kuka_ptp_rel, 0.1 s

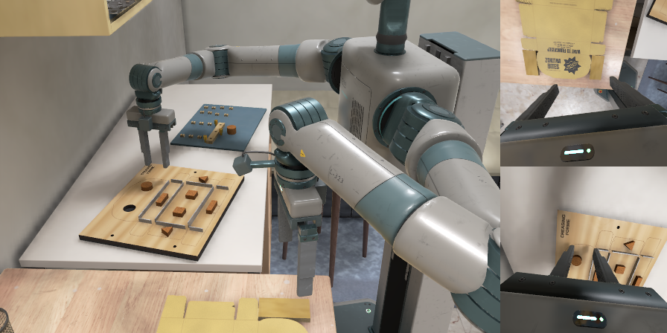R joints 77 46 -73 102 82 -99 -11, 613 -273 79, 1 0 -100, -91 42 -1, 47. L joints 107 78 -84 141 110 -101 66, 355 365 207, 0 0 -100, 0 -100 0, 128. Torso joints 700. Base. Camera 516 980 761, -12 -86 -50, -99 16 -3

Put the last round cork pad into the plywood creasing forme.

R: PTP_REL {A1 -0.57, A2 2.94, A3 0.47, A4 2.40, A5 0.47, A6 0.23, A7 -1.05}
